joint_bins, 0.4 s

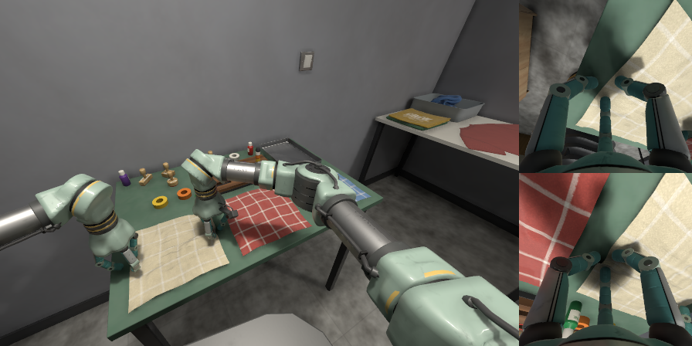R joints 81 11 -84 74 -137 113 105, 560 -29 16, 0 -1 -100, -17 99 -1, 21, tips 0 -17 146, 18 9 147, -16 9 147. L joints 85 40 -91 96 -127 104 4, 520 210 18, 0 0 -100, 94 -34 0, 31, tips 0 25 148, 19 -11 147, -21 -13 148. Torso joints 260. Base. Head -19 35. Camera 109 -27 533, 78 -27 -57, -32 -95 0

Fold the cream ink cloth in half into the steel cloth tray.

130 125 125 126 126 130 129 19 128 132 128 130 129 128 132 126 128 131 125 126 127 127 131 128 52 128 126 127 128 128 128 129 129 128 128 128 128 128 128 128
